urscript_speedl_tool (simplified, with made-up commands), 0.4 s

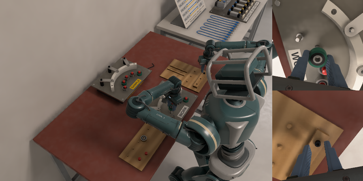R 437 1190 1272, 0 100 0, 99 0 15, 27. L 176 1180 946, 0 100 0, -58 0 82, 33. Base. Camera 1239, -2 74 68, 100 3 0

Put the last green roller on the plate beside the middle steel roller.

right: speedl(in_tool([-0.003, 0.001, 0.045, 0.00, 0.00, 0.00]), a=5)
right: rq_move(193)
left: speedl(in_tool([0.001, -0.001, 0.050, 0.00, 0.00, 0.00]), a=5)
left: rq_move(255)
set_base([0.000, 0.000, 0.000])
